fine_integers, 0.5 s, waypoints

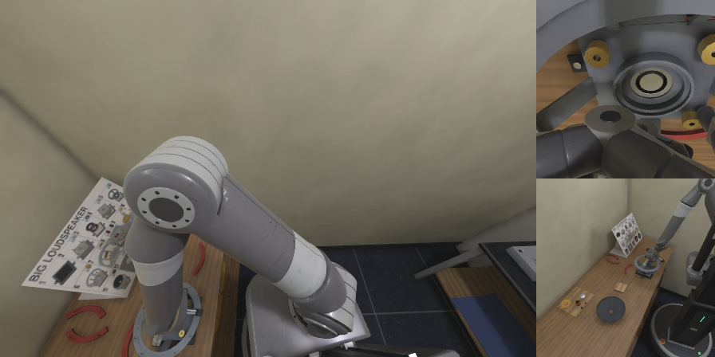R 157 471 70, 16 35 -92, -95 31 -4, 30, tips 0 30 122, 30 -53 61, 0 82 179, -30 -55 58. Base. Camera 15 140 865, 64 -13 -75, -20 -98 0
15690,47096,6955,-16375,22479,2781,2956,0,2951,12221,3034,-5339,6061,0,8237,17912,-3034,-5494,5790,0,0,0

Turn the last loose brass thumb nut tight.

15820,47215,8733,-16032,22598,2699,1618,0,3008,12430,3034,-5217,6029,0,6938,18235,-3034,-5370,5754,16,0,-5
